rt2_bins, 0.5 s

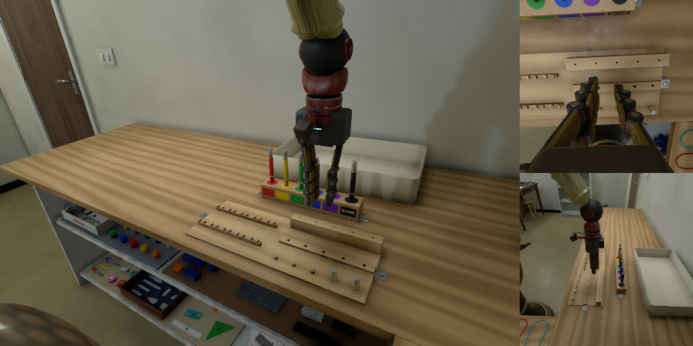R 624 -147 126, 1 0 -100, -19 -98 -1, 22. Base. Camera 100 -235 436, 83 35 -44, 36 -93 -7

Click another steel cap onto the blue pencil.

0 62 96 92 128 128 128 212 128 128 128
